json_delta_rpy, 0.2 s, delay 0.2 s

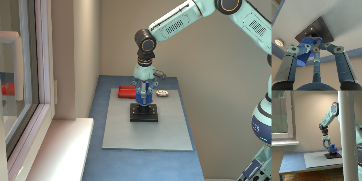R 518 -181 125, -11 -24 -97, 99 6 -13, 17, tips 0 -17 146, 14 9 145, -13 8 146. Base. Camera 1174 1484 781, -33 -88 -34, -94 34 3

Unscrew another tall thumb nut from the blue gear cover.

{"arm": {"position": {"x": -0.4, "y": -0.9, "z": -0.1}, "rotation": {"roll": 0.0, "pitch": 0.0, "yaw": 13.1}, "grip": 0.01, "thumb": {"thumb_x": 0.0, "thumb_y": -3.6, "thumb_z": 1.3}, "index": {"index_x": 4.9, "index_y": 4.6, "index_z": 2.1}, "middle": {"middle_x": -6.7, "middle_y": 4.0, "middle_z": 2.8}}}
